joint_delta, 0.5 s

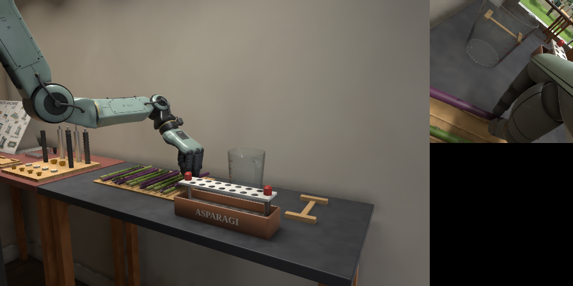R joints 46 17 74 -39 -87 85, 360 -469 53, -2 -3 -100, -64 -77 3, 1, tips 19 39 148, 22 64 150, 8 54 78, -13 50 69. Torso joints 771. Base. Camera -639 -500 354, 98 -5 -18, -5 -100 0

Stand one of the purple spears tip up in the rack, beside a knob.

R489488539456494437499t501505499i501494498m500499500r500500499 B500500500
